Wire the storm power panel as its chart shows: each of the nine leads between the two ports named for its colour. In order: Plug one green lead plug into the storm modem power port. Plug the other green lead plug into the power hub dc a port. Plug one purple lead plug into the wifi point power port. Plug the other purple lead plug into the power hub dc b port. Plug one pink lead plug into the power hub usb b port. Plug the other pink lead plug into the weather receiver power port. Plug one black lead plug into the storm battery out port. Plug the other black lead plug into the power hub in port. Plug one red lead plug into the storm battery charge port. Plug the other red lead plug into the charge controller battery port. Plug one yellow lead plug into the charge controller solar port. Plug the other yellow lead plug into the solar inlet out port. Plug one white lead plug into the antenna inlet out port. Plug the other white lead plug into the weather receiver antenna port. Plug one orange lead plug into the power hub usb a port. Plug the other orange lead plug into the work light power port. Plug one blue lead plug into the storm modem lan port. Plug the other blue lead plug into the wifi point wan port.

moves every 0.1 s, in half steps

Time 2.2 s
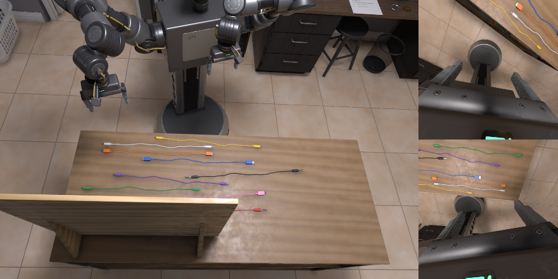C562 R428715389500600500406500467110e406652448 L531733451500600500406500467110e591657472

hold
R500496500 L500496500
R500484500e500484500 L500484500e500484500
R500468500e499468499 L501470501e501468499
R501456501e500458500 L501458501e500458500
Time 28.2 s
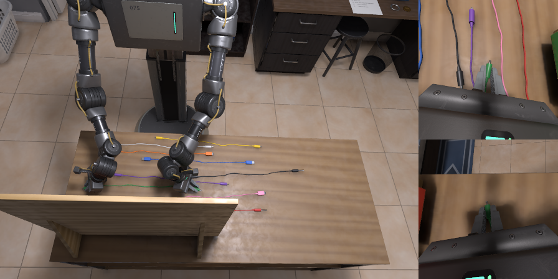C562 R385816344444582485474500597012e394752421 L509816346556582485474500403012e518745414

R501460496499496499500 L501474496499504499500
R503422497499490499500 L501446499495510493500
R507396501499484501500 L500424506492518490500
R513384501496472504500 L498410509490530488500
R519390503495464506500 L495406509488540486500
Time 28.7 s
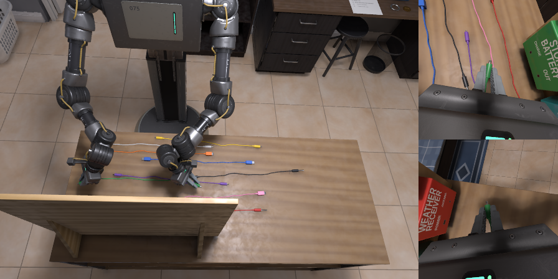C562 R387795343447581475461502592012e378749420 L508800346557577472460496408012e529749417

R524406503493458507500 L493414510488544486500
R529420504495456509500 L493420510488546486500
R531426507493454510500 L492422512487548488500e554504514
R534432510492452509500 L492426515488550489500
R537440512490452508500 L492430515488548492500
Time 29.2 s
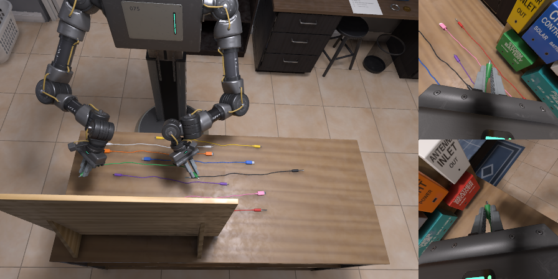C562 R396771345458574447424503565012e362742420 L506777349543565438421493439012e545750421

R540442512489450506500 L494430513488548492500
R546442515488450508500 L494428513490550493500
R549442518488450508500 L494428513493548493500
R553442522488452508500 L495428514494546495500
R556442524486454506500e483496509 L495426514495544493500
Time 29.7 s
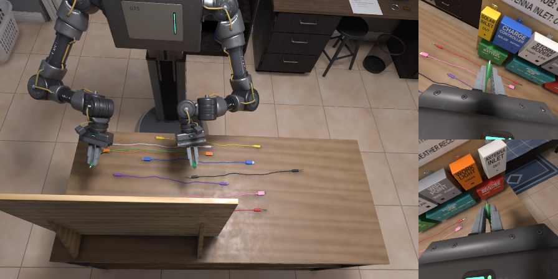C562 R408757350481565427404503527012e354740424 L504759353517559421403494476012e557752428

R554446524486460506500 L496434513495538493500
R549450523487466505500 L499442510498530493500e430560558
R533466517492478503500 L502460507500518494500e423548543
R520478510496488502500 L502476504498510496500e443524524
R510490504497494500500 L503486500e475508507
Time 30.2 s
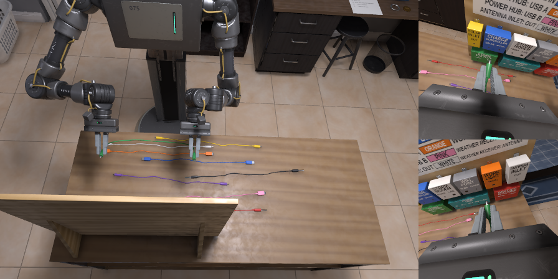C562 R419746355499558418400500501012e352739424 L504746355500557418400500500012e541765441

Le493502502
hold
hold
hold
hold
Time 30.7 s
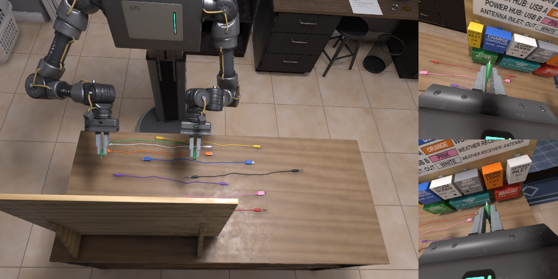C562 R419746355500557418400500500012e352739424 L504745355500557418400500500012e541765442

hold
R501506501e503508500 L501508501e500506500
R501520501e503522500 L501520501e500520500
R500536500e500536500 L500536500e503534500
R500548500e499542501 L499548499e510540498
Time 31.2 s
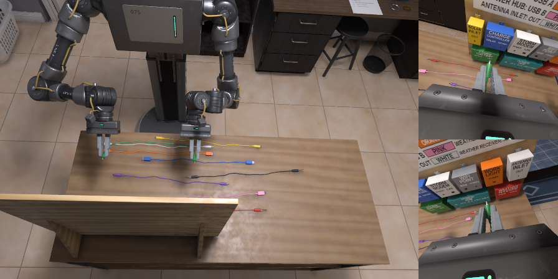C562 R419750356500557418400500500012e352743424 L505750355500557418400500500012e541769442

R500552500e499544501 L499552499e515540498
R500546500e500544500 L500548500e506542500
R500542500e500544500 L500544500e499544501
R500536503e503542497 L499536501e487546502
R499522501e504532496 L499520501e477538501
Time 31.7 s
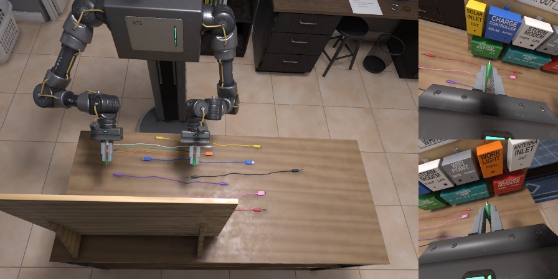C562 R419763356500557418400500500012e352755424 L504763355500557418400500500012e543781442

Re503516497 Le486518501
hold
hold
hold
R500500500
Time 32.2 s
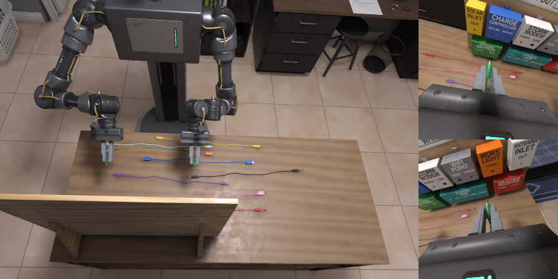C562 R419763356500557418400500500012e352757424 L504763355500557418400500500012e541783442

R507506495 L503502500
R521518486494502500500 L506502503
R540538474492506500500 L510502504500498500500
R560556460492506500500 L516504504
R579568455499502499500 L520506505
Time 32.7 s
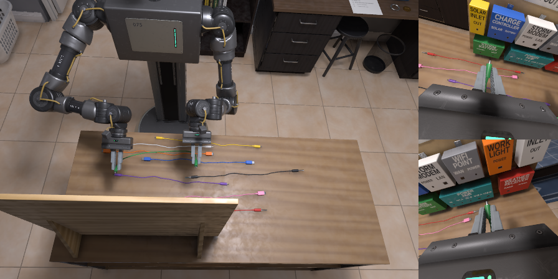C562 R429773348496552415400499504012e355747414 L507764356501557418400500499012e542784443

R586572451504500498500 L522506506499498499500
R587572452513498498500 L520504508
R587568446517496499500 L520504508500500500500
R580570445523494499500 L519506506
R570564444527494497500 L517504505
